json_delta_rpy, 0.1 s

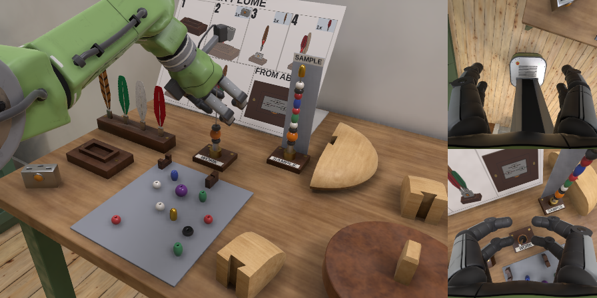R 715 -288 108, 53 -34 -78, -54 -84 0, 28, tips 18 -22 130, 18 22 130, -18 22 131, -18 -22 131. L 381 76 127, 0 0 -100, 0 -100 0, 126, tips 18 74 147, 18 -74 147, -18 -74 147, -18 74 147. Base. Camera 121 -459 405, 82 23 -53, 29 -96 3

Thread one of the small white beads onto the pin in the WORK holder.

{"right": {"position": {"x": -11.8, "y": 6.9, "z": -0.7}}}
